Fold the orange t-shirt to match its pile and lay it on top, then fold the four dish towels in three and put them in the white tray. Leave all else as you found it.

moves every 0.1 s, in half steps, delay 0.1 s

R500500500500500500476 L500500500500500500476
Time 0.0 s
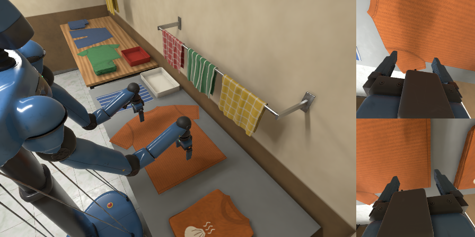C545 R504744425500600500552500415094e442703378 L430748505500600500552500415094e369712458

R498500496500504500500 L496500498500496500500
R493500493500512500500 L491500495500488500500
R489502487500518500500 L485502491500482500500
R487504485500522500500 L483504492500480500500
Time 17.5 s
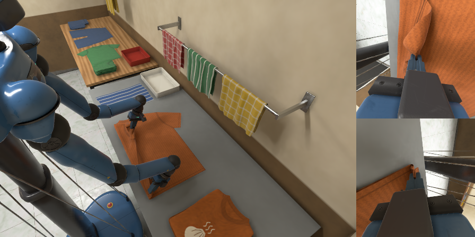C545 R456778384441573467436432464004e431698366 L417771499464591479579542544004e377696464

R504506502497500508500 L517522510498500504500
R504504502495500509500 L515520509498500504500
R504504502497500506500 L513518507498500504500
R502504502497500506500 L511518505498500504500
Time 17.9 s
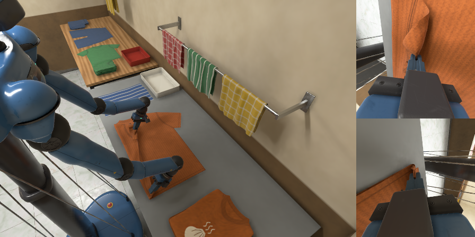C545 R457779384436569465440427466004e438695370 L420776501461589478578545543004e385690470

R500504500497500506500 L507518505
L504514504498500502500
R500500500498500502500 L502506502
R500500500
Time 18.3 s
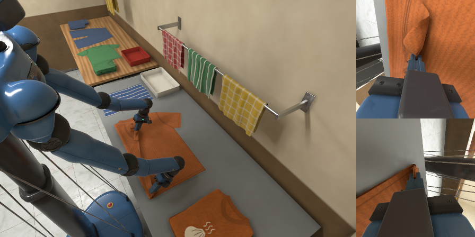C545 R457780384434566463443425468004e443692373 L421779502459588477577547543004e391685474

hold
hold
hold
hold
L500500500
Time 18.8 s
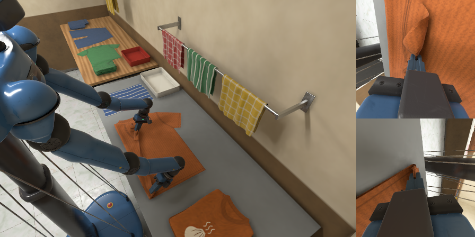C545 R458780384434566463443424468004e443691373 L421779502459588477577547543004e391685474

R506500503502500498500 L500502500
R517500510503500494500 L498504498
R525500514505500491500 L496504496
R528502515505500489500 L496504496
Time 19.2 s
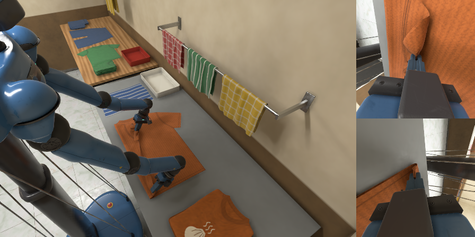C545 R461780386437569465440428466004e444691374 L421780501459588477577547543004e391685474

R521502512503500492500 L498504498
R511500507
hold
hold
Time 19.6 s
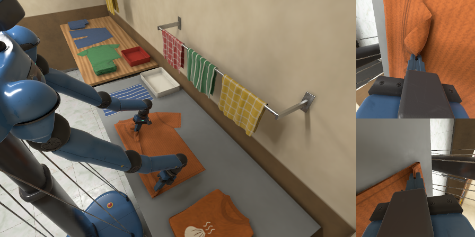C545 R464780388439572466437430465004e445690375 L421781501459588477577547543004e391685474

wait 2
R500498498500500500536 L500498500502502500536
hold
R502498500502500498500 L500498500
R502496500
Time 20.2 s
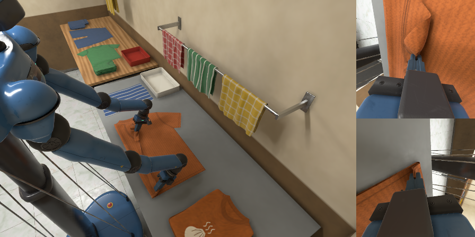C545 R464780388440572466437431465005e444691374 L421780501459589478578546543008e391686474

L500496500502500498500
R500498500
hold
hold
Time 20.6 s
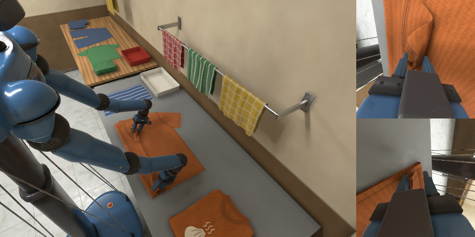C545 R464780388440573467436431464040e443691373 L421780501460589479578545543040e389687472

L500500502
hold
hold
hold
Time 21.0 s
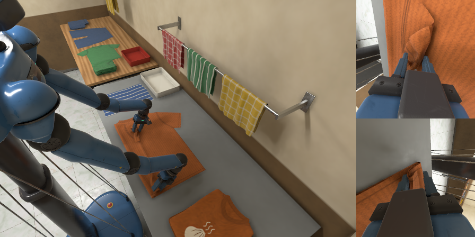C545 R464780388440573467436431464040e443691373 L421780502460589479578545543040e389687473

hold
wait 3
R504494502507500489540 L500494498503500494540
R507486505512500477540 L498490498507500485540
R504484504514500475540 L494490497508498483540
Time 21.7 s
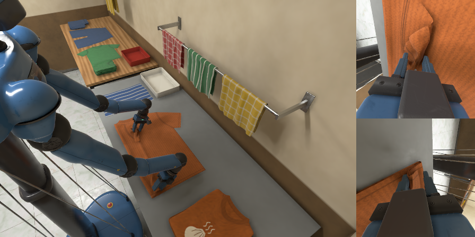C545 R466778389447579470431439462040e435696369 L421779502465592481580540544040e384692469

R504486502516500474540 L496490496510498483540
R506492503516500474540 L498494498510500483540
R507496505514500475531 L498498498508500483537
R509498505514500475500 L500500500508500483500
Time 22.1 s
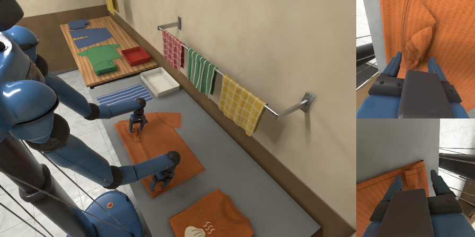C545 R467776390464591480421459455092e423701361 L420777501478597487584526547085e373698461

R508500503514500475500 L498500500509500485500
R504502504514500475500 L496502498509500485500
R502506502514500477500 L496506496508500483500
R504512502514500477500 L494510497508500483500
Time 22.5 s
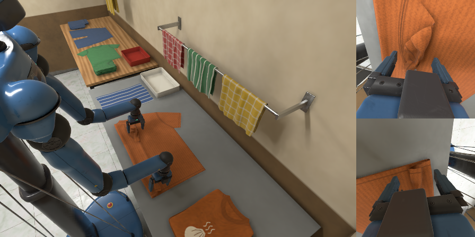C545 R468777391482598490415479452094e412703355 L420778501490599494587512548094e365701456

R504518502514500477500 L494514497511500485500
R504518502512500477500 L496514498511500485500
R504516502512500477500 L498514498508500483500
R504512504512500479500 L500510500507500485500
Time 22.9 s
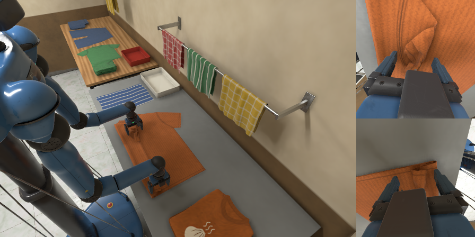C545 R469780391500600500413500451094e403704349 L419781500502600501587498549094e358703450

R506508503510500483500 L504506502507500487500
R517504508509500487500 L517502508507500489500
R526502516505500491500 L528500515505500493500
R536500521503500494500 L542500524504500496500
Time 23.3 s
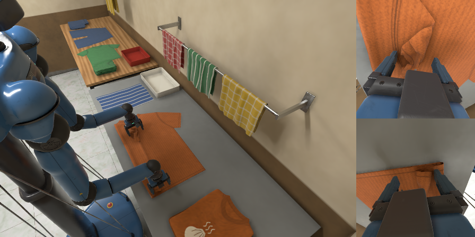C545 R472782393511599506413512451094e401704348 L422782502510599506587488548094e357703449

R542500524504500496500 L551500529501500494500
R542500524502500496500 L553500529501500494500
R540500522501500494500 L549498528504500496500
R538498521504500496500 L547496526504500496500
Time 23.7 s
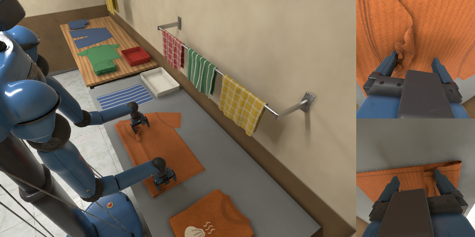C545 R482782398515599508414517452094e408704352 L434782508514599508586484548094e366701456

R538498521504500496500 L547496526502500496500
R538498521502500496500 L547498526502500496500
R536498521502500496500 L545498526504500496500
R534496521 L536494523502500496500
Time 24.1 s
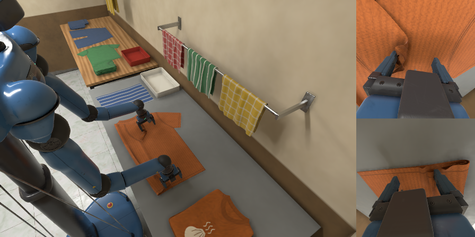C545 R490781403517598510415520452094e415703356 L444782514517598510586481548094e375697462

R530490517502500498500 L530488517
R525476514 L525476514502500498500
R523462512 L521462512
R521450512 L517450508
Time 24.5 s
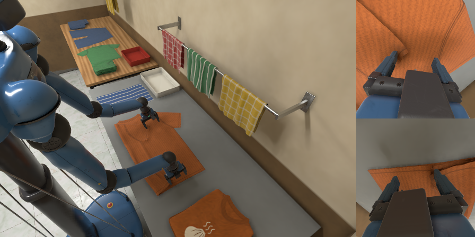C545 R497777406518598510415521452094e419702359 L450777518518598510585479548094e379695465

R519444512 L515446507
R513462507 L508464503
L502488502
hold
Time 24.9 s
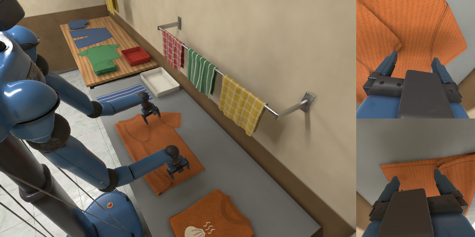C545 R499769408518598511415521452094e421702360 L452769519518598510585479548094e379695465

hold
R484510499
R470520497
R465522495
R470520497
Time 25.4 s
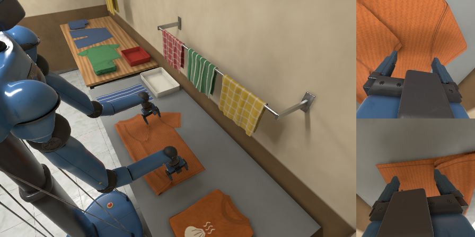C545 R495772407518598510415521452094e417702358 L452769519518598510585479548094e379695465

R474520498
R478518498
R482518496
R487516495
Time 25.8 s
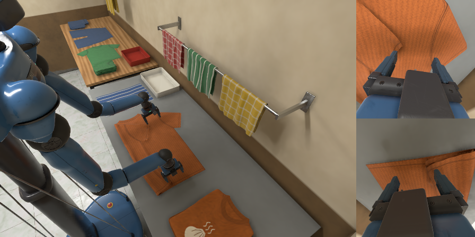C545 R490776407518598510415521452094e414703356 L452769519518598510585479548094e379695465

R492516497
R492518497
R494516497
R496514498
